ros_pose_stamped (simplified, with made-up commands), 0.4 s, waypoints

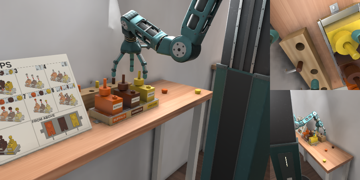R 182 -385 131, 0 0 -100, 55 83 0, 140, tips 0 -78 152, 68 39 152, -68 39 153. Base. Camera 705 587 397, -47 -83 -30, -88 48 4
pose: {position: {x: 0.1820, y: -0.3850, z: 0.1311}, orientation: {x: 0.288, y: 0.958, z: 0.002, w: 0.001}}
gripper: {position: 0.1403}
thumb: {thumb_x: 0.0000, thumb_y: -0.0785, thumb_z: 0.1525}
index: {index_x: 0.0682, index_y: 0.0394, index_z: 0.1520}
middle: {middle_x: -0.0677, middle_y: 0.0391, middle_z: 0.1525}
base: {forward: 0.0000, left: 0.0000, turn_left: 0.000}

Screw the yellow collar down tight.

pose: {position: {x: 0.1929, y: -0.3734, z: 0.1311}, orientation: {x: 0.288, y: 0.958, z: 0.003, w: 0.001}}
gripper: {position: 0.1401}
thumb: {thumb_x: 0.0000, thumb_y: -0.0784, thumb_z: 0.1525}
index: {index_x: 0.0690, index_y: 0.0397, index_z: 0.1519}
middle: {middle_x: -0.0675, middle_y: 0.0389, middle_z: 0.1525}
base: {forward: -0.0001, left: 0.0000, turn_left: -0.001}
